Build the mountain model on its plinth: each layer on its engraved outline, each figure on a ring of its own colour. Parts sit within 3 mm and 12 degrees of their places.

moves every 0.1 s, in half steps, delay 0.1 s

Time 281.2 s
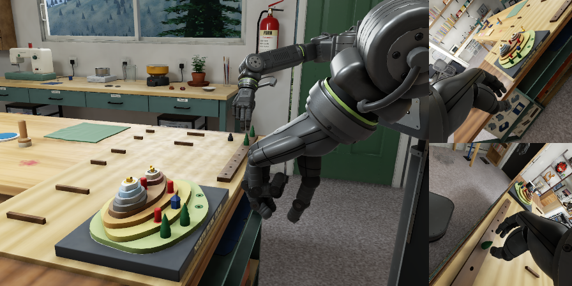C518 R532572523500600500470500405028t512519604i520559605m505559605r492534555l483533550e604514571 L522549338500600500585500448016t513475605i520446605m506447606r492466556l482467550e614511315

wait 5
R501500498
R501500496
hold
hold
R502498501
hold
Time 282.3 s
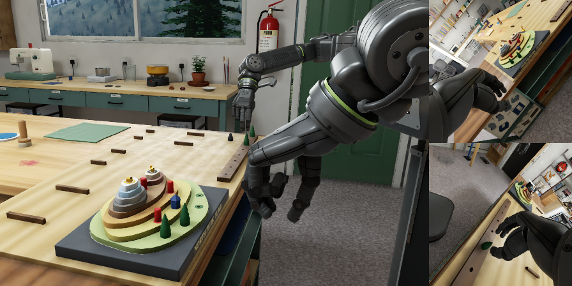C518 R532572523500600501470501405028t512519604i520559605m505559605r492534555l483533550e604514571 L522549338500600500585500448016t513475605i520446605m506447606r492466556l482467550e614511315

hold
R502520501
R502542501
R502554501
R503550500
R503540500
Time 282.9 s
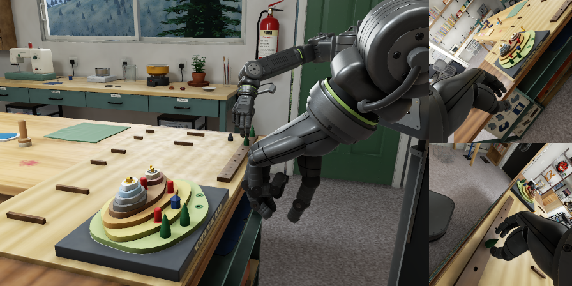C518 R532579523500600500470500405028t512519604i520559605m505559605r492534555l483533550e602514571 L522549338500600500586500448016t513475605i520446605m506447606r492466556l482467550e614511315

R503532500
hold
hold
R502502501
Rt500502500i500498500m500497500
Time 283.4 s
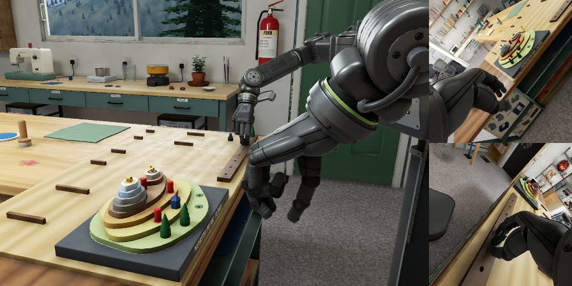C518 R532584523500600500470500405028t512519604i520559605m505559605r492534555l483533550e600514571 L522549338500600500585500448016t513475605i520446605m506447606r492466556l482467550e614511315

Rt500504500i500496500m500495500
Ri500496500m500495500
Rt500503500i500496500m500495500
Rt500503500i500496500m500495500
Rt500503500i500496500m500495500
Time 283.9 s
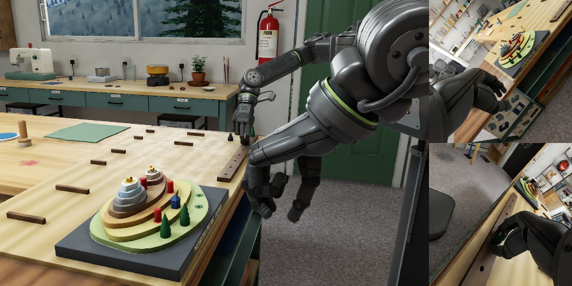C518 R532584523500600501470500405018t512523604i520555605m505553605r492534555l483533550e600514571 L522549338500600500586500448016t513475605i520446605m506447606r492466556l482467550e614511315

Rt500503500i500496500m500494500
Rt500503500i500495500m500499499
Rt500501500i500499500m500498499
Rt501504499i500499499m500497498r500500499l500500499
Rr500500498l500500498
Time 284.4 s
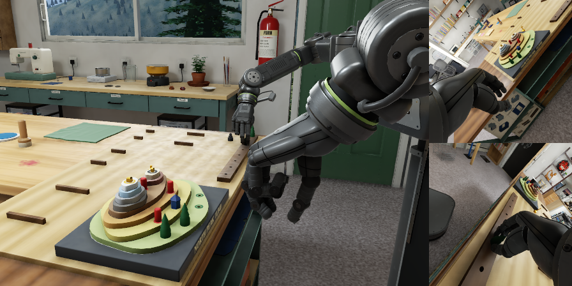C518 R532584523500600501470500405014t512525605i520551606m506550605r492534555l483533550e600514571 L522549338500600500585500448016t513475605i520446605m506447606r492466556l482467550e614511315

Rt500505499i499497499m500496499
Rr500500498l500500498
Rr499500498
Rl500501499
hold
hold
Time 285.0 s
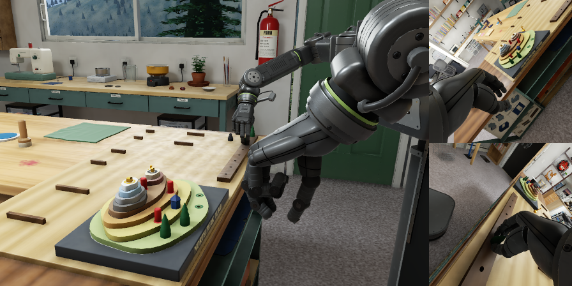C518 R532584523500600501470500405013t513525604i520551605m506549606r491534552l482533547e600514571 L522549338500600500585500448016t513475605i520446605m506447606r492466556l482467550e614511315

R503486500r500501499l500500499
R500472497
R496456485
R491450466
R481452431
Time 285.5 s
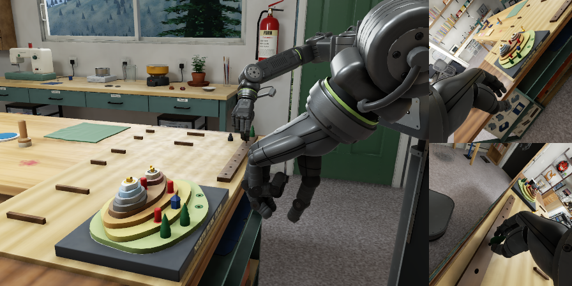C518 R531579521500600501470501405013t513525605i520551605m506549605r491534551l482534546e601513571 L522549338500600500585500448016t513475605i520446605m506447606r492466556l482467550e614511315

R472460400
R466472378
R464480371
R462486367497500500500
R463492365
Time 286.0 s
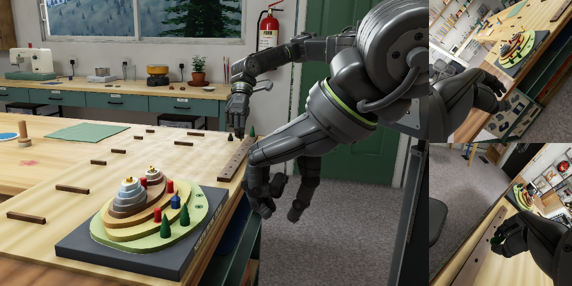C518 R524573499500600501470501405013t513525605i520551605m506549605r491534551l482534546e586513570 L522549338500600500585500448016t513475605i520446605m506447606r492466556l482467550e613511315

R463496365
R463498365e367502438
R463498365
R463498365
R463498365
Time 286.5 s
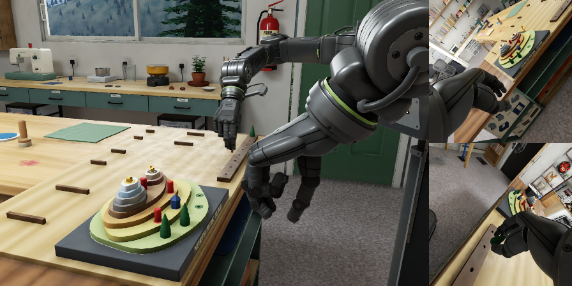C518 R516572470501600501470501404013t513525605i520551605m506549605r491534551l482534546e558515559 L522549338500600500586500448016t513475605i520446605m506447606r492466556l482467550e614511315

R463498365
R463500365
R462500367e414504381
R462500367e425502377
R462500367e435504372
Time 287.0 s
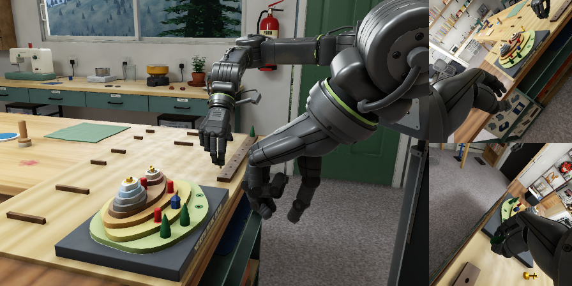C518 R507572441501600501471501404013t513525605i520551605m506549605r491534551l482534546e535516536 L522549338500600500586500448016t513475605i520446605m506447606r492466556l482467550e614511315

R462502370e447506371
R465504377e459508375
R468504392
R474506411
R480508433i500499500m499498500
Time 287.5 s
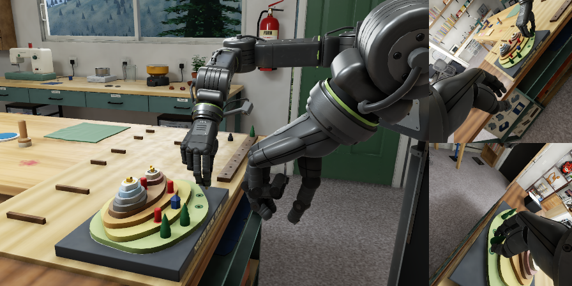C518 R500573414501600501471501404013t513525605i520551605m506549605r491534551l482534546e524516510 L522549338500600500586500448016t513475605i520446605m506447606r492466556l482467550e614511315

R486510455
R491508476
hold
R500502500
hold
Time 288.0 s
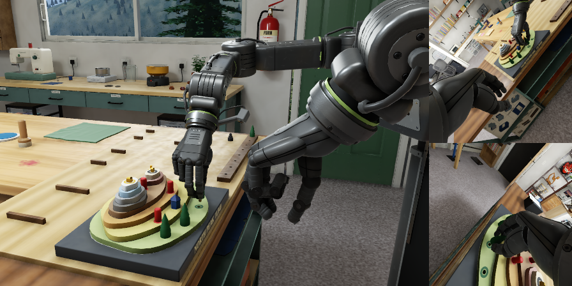C518 R497574406500600500470500404013t512526604i520552606m505549606r491534551l482534546e523518500 L522549338500600500586500448016t513475605i520446605m506447606r492466556l482467550e614511315

hold
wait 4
R502498504
R501498506
hold
hold
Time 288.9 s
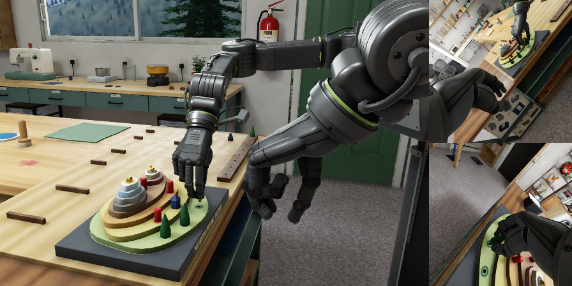C518 R497574406500600500470500405013t512526604i520552606m505549606r491534551l482534546e523519500 L522549338500600500585500448016t513475605i520446605m506447606r492466556l482467550e614511315

hold
R502502501502500504500
R499508502502500507500
R500512503
R500514503
R502514501
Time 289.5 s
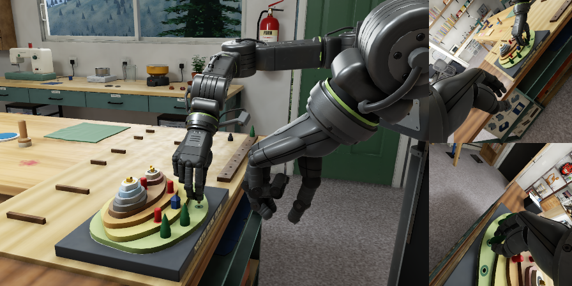C518 R497576406497600501470500404013t512526604i520552606m505549606r491534551l482534546e523519500 L522549338500600500585500448016t513475605i520446605m506447606r492466556l482467550e614511315

R502514501
hold
hold
hold
hold
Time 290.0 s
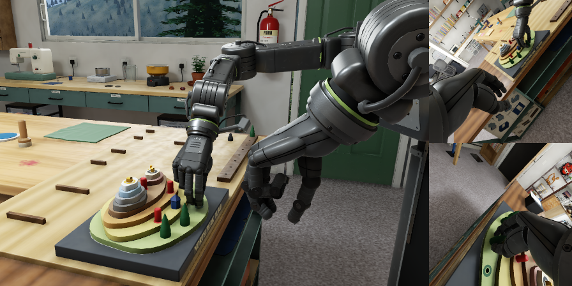C518 R497578406497600501470500404013t512526604i520552606m505549606r491534551l482534546e523520499 L522549338500600500585500448016t513475605i520446605m506447606r492466556l482467550e614511315

R500502503t499505499i500497499m500497499
R500506503t499503499i500498499m500498499
Rt500501500i500499500m500499500
R503504502t501499500i500501500m500501500
Rt501499500i500502500m500502500
Rt500498500i500503500m500502500
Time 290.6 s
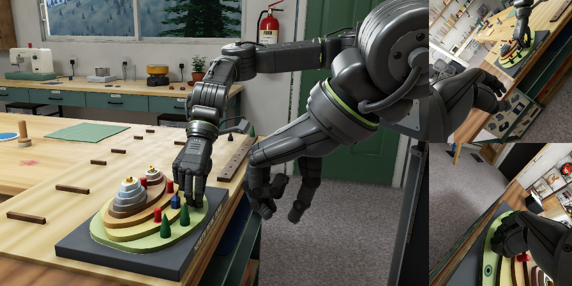C518 R497579406497600501470500404013t512525605i520552606m505550607r491534551l482534546e523521499 L522549338500600500586500448016t513475605i520446605m506447606r492466556l482467550e614511315

Rt500497500i500503500m500503500
R500494503t500496500i500504500m500506500r500500501l500500501
R500476503t500498500m500506499r500500502
R500454503t501500500i500501500m500504499r500499502l500500502e497472498
R502442501t500498500i500503500m500504499r500499502
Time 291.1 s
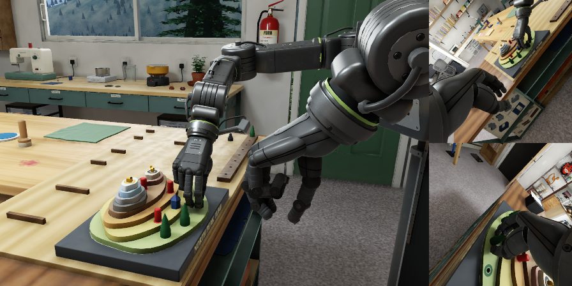C518 R497578407497600501470500405023t512521605i520557605m505556606r491534552l482534547e523520500 L522549338500600500585500448016t513475605i520446605m506447606r492466556l482467550e614511315

R504442505r500500502
R509452524500498500500t500498500r500500502l500500501
R516464549
R526474582500496500500r500500501
R533482609501494498500l501500501
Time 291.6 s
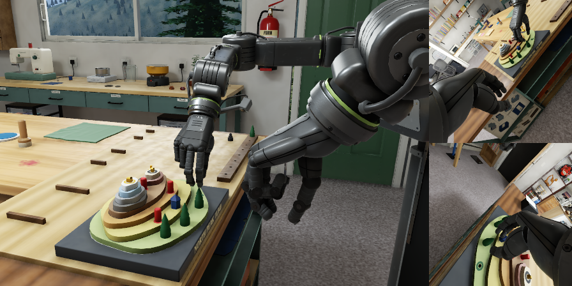C518 R498568410497600501471500404027t513520605i520559605m505559605r492534555l481534548e523514504 L522549338500600500585500448016t513475605i520446605m506447606r492466556l482467550e614511315

R539488629501492498500e534492622
R543492637500492497500e546494626
R545494638500492497500l500499501e557496627
R545498638500492497500e567500622
R545498638501492498500
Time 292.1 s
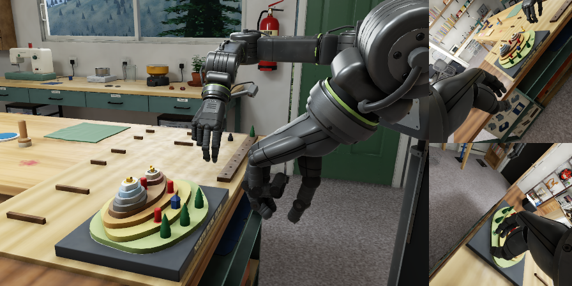C518 R505565435497600500475500403028t513519605i520560605m505560605r492534555l482533549e531512529 L522549338500600500585500448016t513475605i520446605m506447606r492466556l482467550e614511315

R545500638501492498500
R545500638502492497500
R543500637502492497500
R543500637501492498500
R543500637501492498500
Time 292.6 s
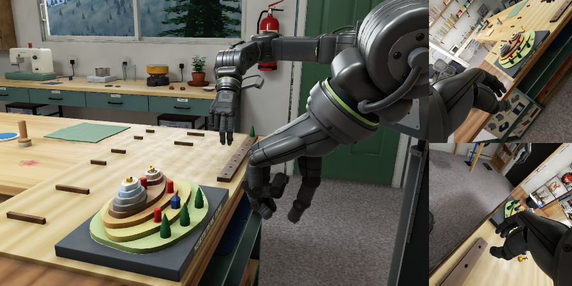C518 R514565465497600500481500402028t513519605i520560605m505560605r492534555l482533550e551513554 L522549338500600500585500448016t513475605i520446605m506447606r492466556l482467550e614511315

R545500638500492497500
R545500638501492496500
R543500637501492498500
R543500637501492498500
R542502638501492498500e612504521 Le498500499
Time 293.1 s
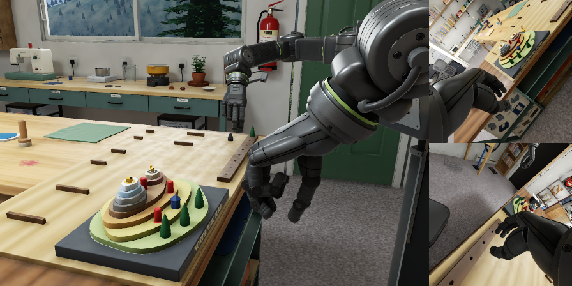C518 R523565494498600500486500401028t513519605i520560605m505560605r492534555l482533550e578513568 L522549338500600500585500448016t513475605i520446605m506447606r492466556l482467550e614511315

R542502638502492497500
R543504637501492498500
R544506635500492497500
R544510632500492497500e567490500
R540514627e550472497 Le499496502
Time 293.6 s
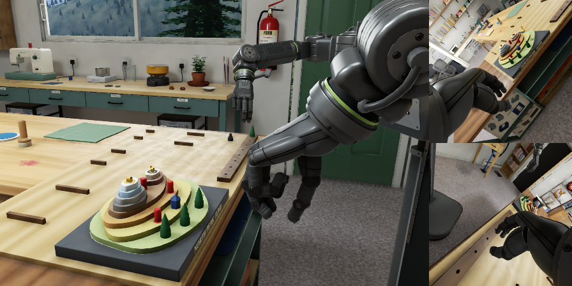C518 R532565523498600500492499400028t513519605i520560605m505560605r492534555l482533550e601514571 L522549338500600500585500448016t513475605i520446605m506447606r492466556l482467550e614511315

R536520612501494498500e535460496
R531524593e515458496
R521528566503496500500e500464497
R513528542
R506520522
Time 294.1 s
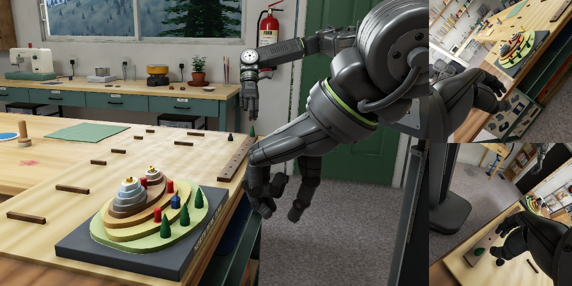C518 R539570545499600499496499400028t513519605i520560605m505560605r492534555l482533550e608507570 L522549338500600500585500448016t513475605i520446605m506447606r492466556l482467550e614511315

hold
hold
hold
R503500500
hold
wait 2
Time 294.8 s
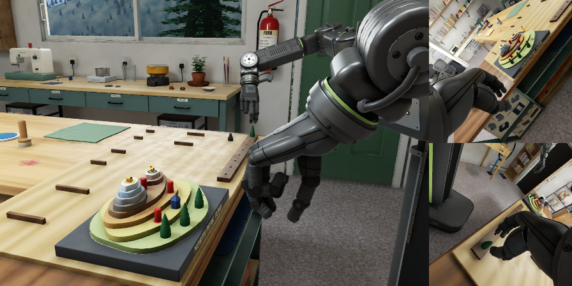C518 R539572548499600500496500400028t513519605i520560605m505560605r492534555l482533550e607506570 L522549338500600500585500448016t513475605i520446605m506447606r492466556l482467550e613511315

hold
R502498497
hold
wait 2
R501522498501500498500
R501542498
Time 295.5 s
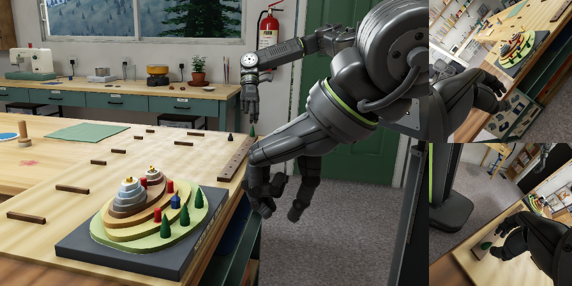C518 R539572547499600500496500400028t513519605i520560605m505560605r492534555l482533550e607506570 L522549338500600500585500448016t513475605i520446605m506447606r492466556l482467550e613511315

R501554498
R503550500
R503542500
R503532500
R503518500
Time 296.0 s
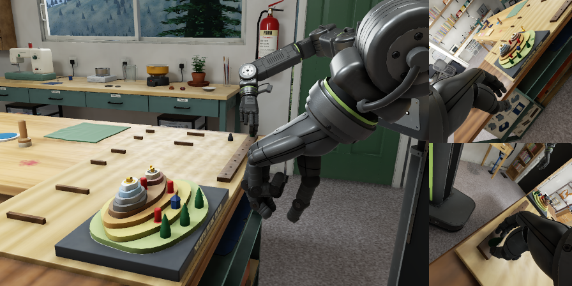C518 R539583547500600500496500400028t513519605i520560605m505560605r492534555l482533550e604507571 L522549338500600500585500448016t513475605i520446605m506447606r492466556l482467550e613511315

hold
hold
Rt500503500i500497500m500497500
Rt500505500i500494500m500495500
Rt500505500
Rt500505500i500494500m500495500
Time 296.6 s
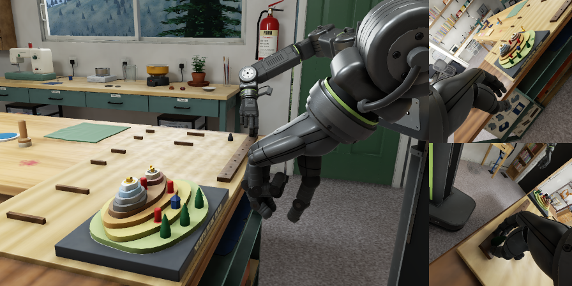C518 R540584547500600500496500400023t513522605i520557606m505557605r492534555l482533550e603507571 L522549338500600500586500448016t513475605i520446605m506447606r492466556l482467550e614511315

Rt500504500i500494500m500495500
Rt500504500i500494500m500495500
Rt500499500i499494500m500495500
Rt500502499i499498499m500499499
Rt501507498i499497499m500499499r500500499l501500499
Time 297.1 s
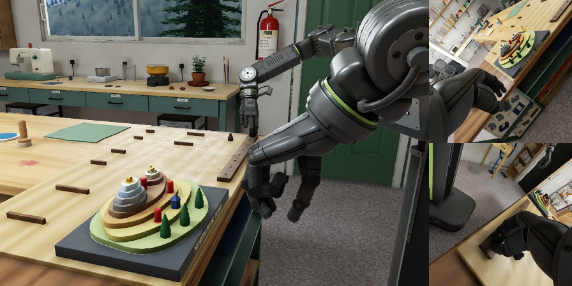C518 R540584547500600500496500400013t513525605i521550606m505551606r492534555l482533550e603507571 L522549338500600500585500448016t513475605i520446605m506447606r492466556l482467550e614511315

Rr500500498l501500498
hold
Rm500498500r500500497l500500498
hold
hold
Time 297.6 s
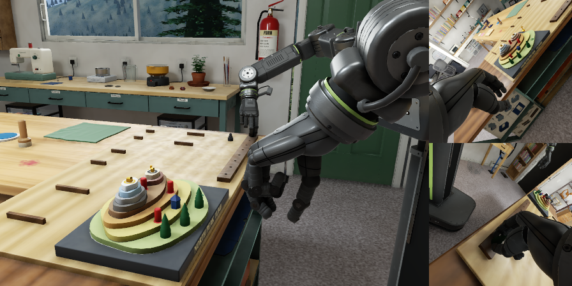C518 R540584547500600500496500400012t513526604i520550606m505551605r492534553l482533548e603507571 L522549338500600500585500448016t513475605i520446605m506447606r492466556l482467550e614511315

R500486500i499496499m500498499r500501499l500501499
R500472497
R496456485
R491450466
R480452430
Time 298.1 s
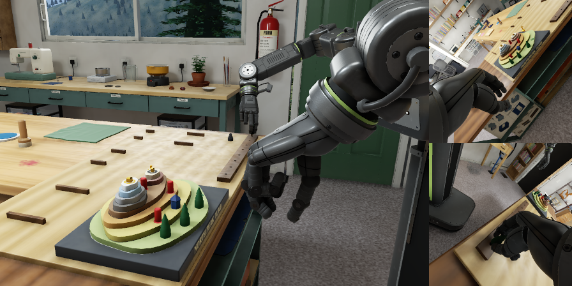C518 R539581546500600501496501400012t513526604i520550606m505551605r492534551l482534547e604507571 L522549338500600500585500448016t513475605i520446605m506447606r492466556l482467550e614511315

R468460399
R461472379
R458480369
R459488367
R459492365
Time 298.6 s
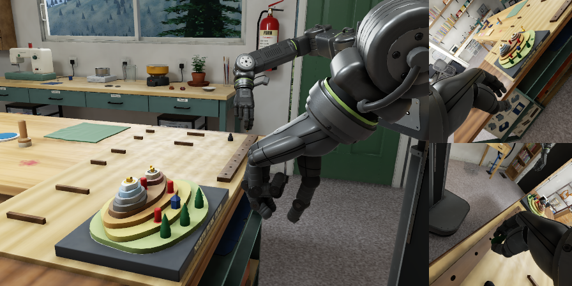C518 R532573526501600501496501400012t513526604i520550606m505551605r492534551l482534547e597507571 L522549338500600500585500448016t513475605i520446605m506447606r492466556l482467550e613511315

R459496365
R459498365
R459498365
R457498363e382534457
R457498363
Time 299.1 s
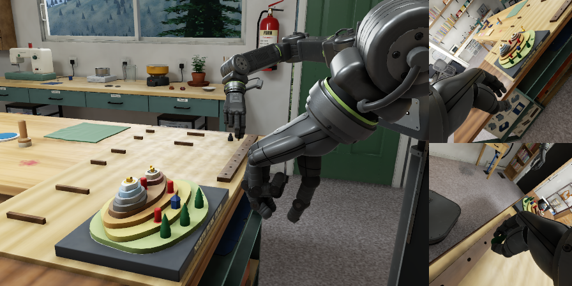C518 R523572497501600501496501400012t513526604i520550606m505551605r492534551l482534547e576514567 L522549338500600500586500448016t513475605i520446605m506447606r492466556l482467550e614511315

R459500365t500505499
R459500365
R459500365
R457498366e396520405
R456498365e402512397
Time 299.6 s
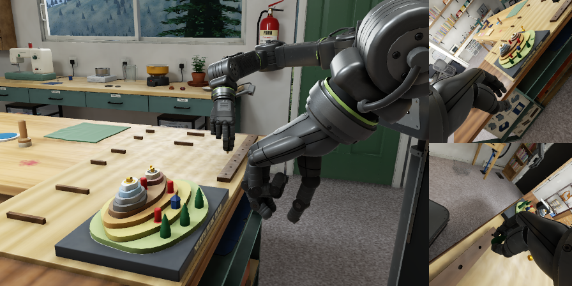C518 R513572468501600501496501400012t512526605i520550606m505551605r492534551l482534547e551521553 L522549338500600500586500448016t513475605i520446605m506447606r492466556l482467550e614510315

R456500365
R457502366
R459502370
R461502374
R465504389
